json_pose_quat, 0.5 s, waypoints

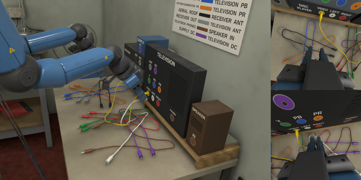R 585 -6 902, 57 -1 -82, -1 -100 0, 11. L 489 277 903, 42 0 -91, -1 -100 0, 27. Base. Camera 235 -730 1308, 36 83 -43, 92 -38 5
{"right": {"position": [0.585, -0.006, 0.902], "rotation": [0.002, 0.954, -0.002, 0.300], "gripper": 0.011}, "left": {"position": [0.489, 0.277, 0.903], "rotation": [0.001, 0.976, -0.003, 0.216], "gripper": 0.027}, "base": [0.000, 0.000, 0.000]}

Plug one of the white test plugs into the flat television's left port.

{"right": {"rotation": [0.003, 0.954, -0.003, 0.300], "gripper": 0.000}, "left": {"position": [0.489, 0.277, 0.904]}}
